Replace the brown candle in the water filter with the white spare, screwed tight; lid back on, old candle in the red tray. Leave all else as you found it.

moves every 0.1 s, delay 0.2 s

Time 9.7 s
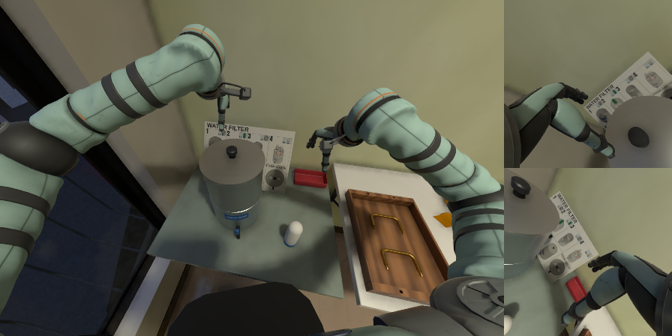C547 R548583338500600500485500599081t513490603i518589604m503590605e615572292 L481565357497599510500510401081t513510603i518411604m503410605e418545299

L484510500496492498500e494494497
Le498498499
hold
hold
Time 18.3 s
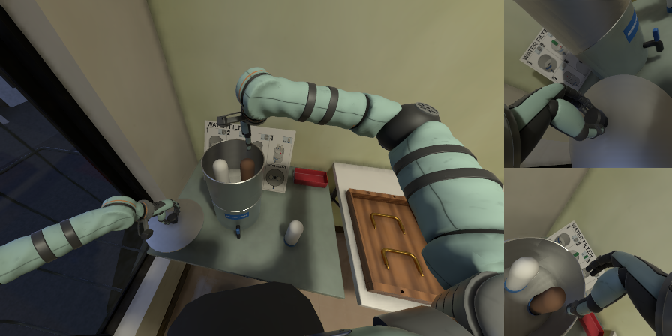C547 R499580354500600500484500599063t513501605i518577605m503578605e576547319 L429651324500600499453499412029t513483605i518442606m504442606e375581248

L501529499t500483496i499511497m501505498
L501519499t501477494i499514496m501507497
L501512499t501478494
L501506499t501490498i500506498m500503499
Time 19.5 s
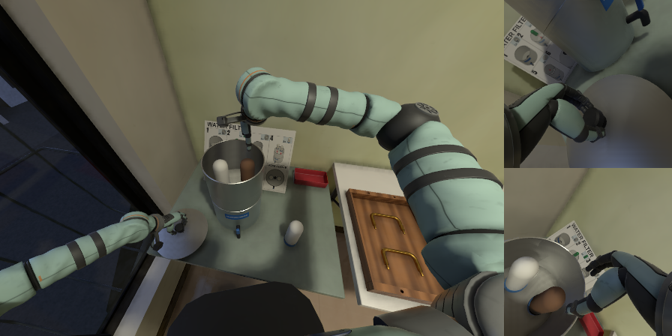C547 R499580354500600500484500599063t513501605i518577605m503578605e576547319 L429670324500600500449500414038t513487605i518437606m503437606e382592250

R503498499 L502497500
R503499499
L502498500
R502498499
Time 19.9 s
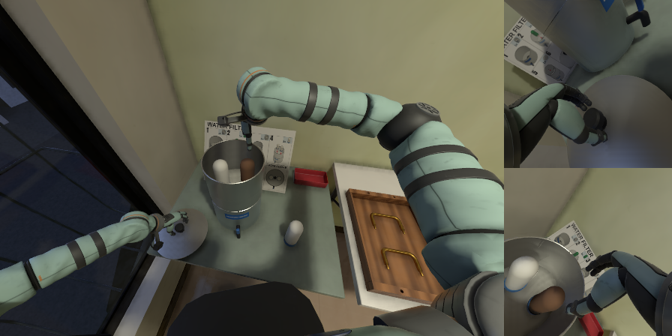C547 R499580354500600500484500599063t513501605i518577605m503578605e577547319 L429670324500600500449500414050t512492605i518430605m503430606e382592250

hold
Lt500499500
R500502498500502500500 L501496499
R500508498500505500500 L501493499
R499516497500509500500 L501484500500501500500
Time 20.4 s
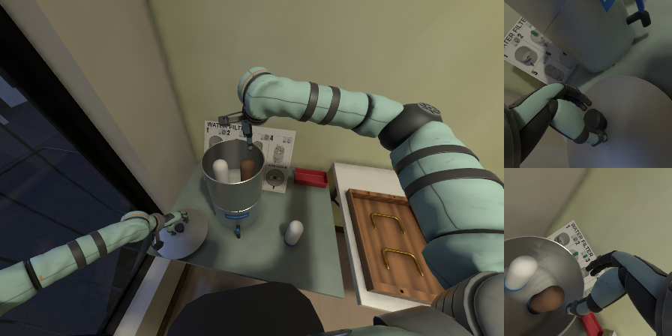C547 R500580354500600500484500599063t513501605i518577605m503578605e577547319 L430670324500600500449500414050t512492605i518430605m503430606e382592250

R498524496500513500500e489511502 L501473501500503500500
R498528497500515500500 L503463505500506499500
R499531497500515500500 L504455510500509498500i500501500m500501500
R500532498500512500500 L505452514500512498500t500494500i500506500m500507500
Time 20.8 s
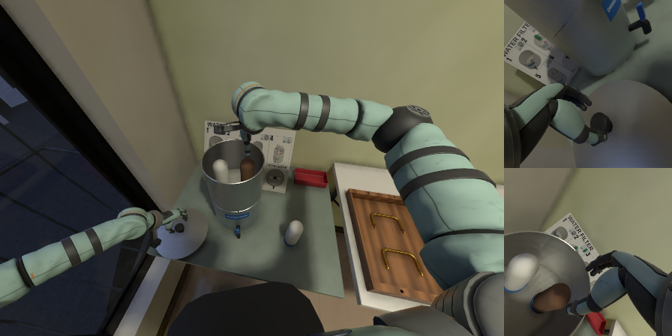C547 R499588353500600500497500600063t513501605i518577605m503578605e574550320 L430664325500600500447500415050t512492605i518430605m503430606e380588251

R501530499501507500500 L506450517501514498500t500489500i500512500m500512500
R502526499501503500500 L508450517501514498500t500492500i500508500m500505500
R503521498i500497500m500499500 L509450516501514498500t501486497i500509498m500505498
R503515498t500506500i500492500m500493500 L510449513501514497500t500499500i500503500m500503500
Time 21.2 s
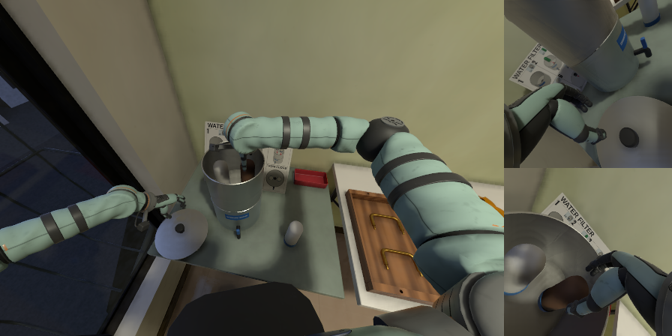C547 R498603353500600500515500599063t513501605i518577605m503578605e570556320 L432644331503600501433502426040t513487605i518435606m503436606e377575257

R503508498t500511500i500487500m500488500 L512449509501514497500t500495499i500504499m500503499
R502503499t500511500i500492500m500488500 L514449506501514498500t502481494i500514496m500508498
Rt500509500i500500501m500495500 L514448505501514498500t500501500i500499500m500501500
Rt500502500i500498500m500500499 L514448505501514498500m500499501
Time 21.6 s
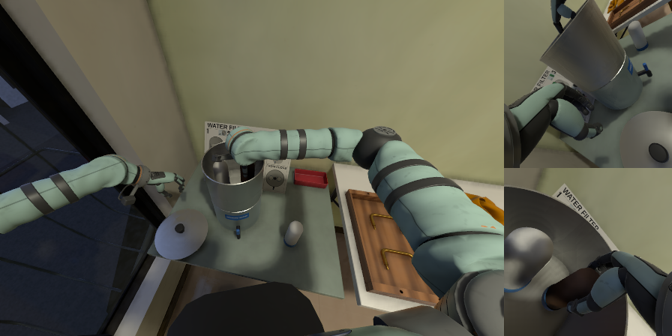C547 R499610353500600500515500599052t513506605i518570605m503572605e570561320 L436623337506600502419506442026t513480604i518442605m503441605e377566263

Rt501521497i499485498m500494498 L515449505501514498500t499511503
Rt503537489i499472493m500486496 L519455507501514497500
Rt505545482i499467490m500483495 L525464510502514498500
Rt505544483 L532478512502513498500
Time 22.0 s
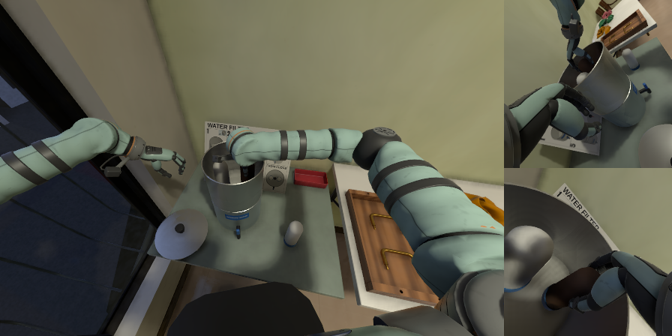C547 R499610353500600500515500599047t513510605i518569605m503569605e570561320 L442600340509600502409509461024t513478604i518442605m503442605e380559269

Rt505546481i499466489m501481495 L537493514502512498500
R501499499t505545481 L531506512501508499500
Rt505544482i501468490m501482495 L520514506501504500500
Rt505540486i504471493m502485497 L512518502
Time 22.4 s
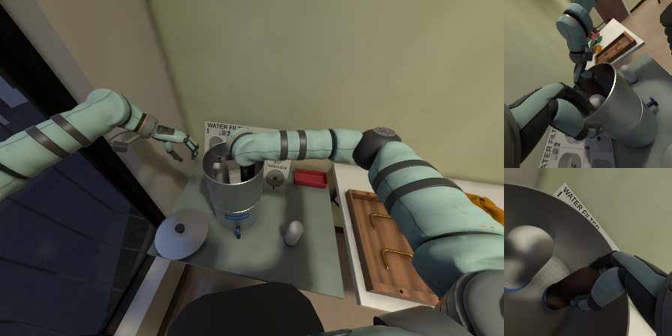C547 R499610353500600500515500599044t512511605i516568605m503568605e570561320 L455591345513599502403513480026t513480605i518442605m503442605e389558280

Rt504535490i503475495m502487498 L507519500t500497500m500501500
Rt503529493i501479496m501489498 L505515499t500494500i500504500m500505500
Rt501524495i500482497m501490498 L503510499t500494500
Rt501521496i500484497m501492498 L502505499t500495500m500505500
